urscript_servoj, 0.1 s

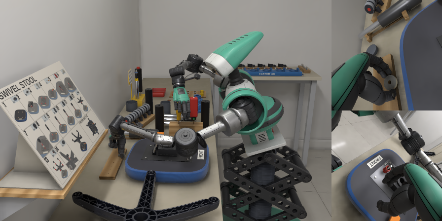R joints 133 36 -92 117 128 -59 -28, 375 45 196, -1 -2 -100, -26 97 -2, 41, tips 15 19 125, 24 74 125, 6 75 126, -10 40 66, -22 39 60. L joints 87 32 -55 63 91 -76 -53, 679 150 31, 0 0 -100, -27 96 0, 34, tips 15 -21 125, 23 -70 125, 6 -70 125, -10 -40 66, -22 -39 60. Torso joints 93. Base. Camera 293 1680 777, 10 -94 -32, -99 -10 -2
servoj([2.3137, 0.6250, -1.6031, 2.0481, 2.2279, -1.0346, -0.4801]) # right
rq_move(147) # right
set_thumb([0.015, 0.019, 0.125]) # right
set_index([0.024, 0.074, 0.125]) # right
set_middle([0.006, 0.075, 0.126]) # right
set_ring([-0.010, 0.040, 0.066]) # right
set_little([-0.022, 0.039, 0.060]) # right
servoj([1.5112, 0.5596, -0.9638, 1.0981, 1.5953, -1.3213, -0.9278]) # left
rq_move(164) # left
set_thumb([0.015, -0.021, 0.125]) # left
set_index([0.023, -0.070, 0.125]) # left
set_middle([0.006, -0.070, 0.125]) # left
set_ring([-0.010, -0.040, 0.066]) # left
set_little([-0.022, -0.039, 0.060]) # left
set_torso([0.093])
set_base([0.000, 0.000, 0.0000])

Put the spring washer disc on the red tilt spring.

servoj([2.3135, 0.6249, -1.6029, 2.0468, 2.2285, -1.0354, -0.4810]) # right
rq_move(148) # right
set_little([-0.021, 0.039, 0.060]) # right
servoj([1.5083, 0.5584, -0.9630, 1.0957, 1.5969, -1.3181, -0.9313]) # left
rq_move(214) # left
set_thumb([0.015, -0.026, 0.124]) # left
set_index([0.023, -0.066, 0.125]) # left
set_middle([0.006, -0.065, 0.125]) # left
set_little([-0.021, -0.039, 0.059]) # left
set_base([0.000, 0.000, -0.0001])
